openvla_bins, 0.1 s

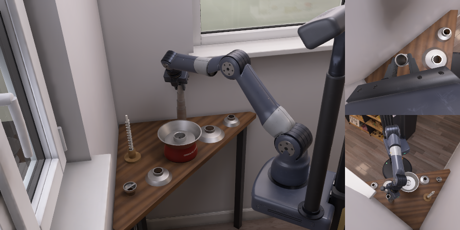R 38 -137 1853, 20 47 86, 95 11 -29, 29. Camera 1102, -6 -85 -53

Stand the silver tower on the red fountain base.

127 120 110 127 119 121 1
